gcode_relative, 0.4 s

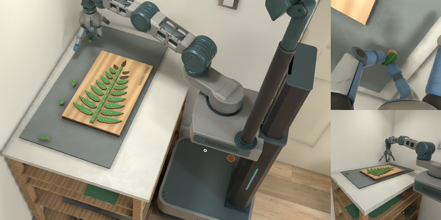R 743 -197 73, 0 0 -100, 95 -30 0, 9, tips 0 -13 157, 115 0 145, 0 15 158, -115 0 146. Base. Camera 91 1109 1491, 11 -58 -81, -95 -29 8

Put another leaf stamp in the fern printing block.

G91 G1 X-38.4 Y26.2 Z5.3 A0.2 B-0.3 C16.3 S0.0
